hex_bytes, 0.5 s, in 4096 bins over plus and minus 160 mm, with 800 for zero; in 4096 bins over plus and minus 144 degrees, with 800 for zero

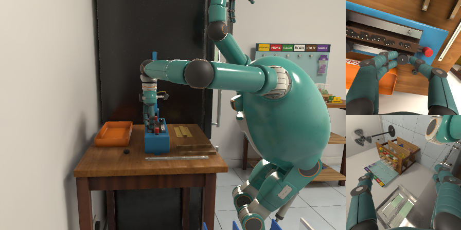R 363 -243 1475, 52 71 47, -72 66 -21, 126, tips 0 -75 146, 12 74 147, -12 74 147. L -95 280 1084, 0 100 0, 28 0 -96, 24, tips 0 21 145, 12 -20 146, -12 -21 146. Base. Camera 381, 0 21 98, 100 -1 0

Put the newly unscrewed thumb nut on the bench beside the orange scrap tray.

8008008008008008000008008008008008008008008008007F17F57FB7FE802B43C968008008008008008008007F3801800800800
